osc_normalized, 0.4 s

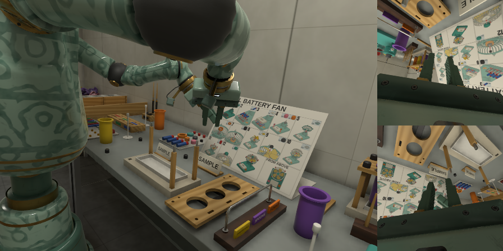R 425 -254 243, 28 41 -87, -82 58 1, 23. L 519 -156 220, 48 -48 -73, 71 71 0, 24. Base. Camera 31 -736 395, 53 80 -26, 84 -54 7

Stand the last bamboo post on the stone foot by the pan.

[0.000, 0.000, 0.000, 0.000, 0.000, 0.000, 0.59, 0.000, 0.000, 0.000, 0.000, 0.000, 0.000, 0.57, 0.107, -0.328, 0.222]
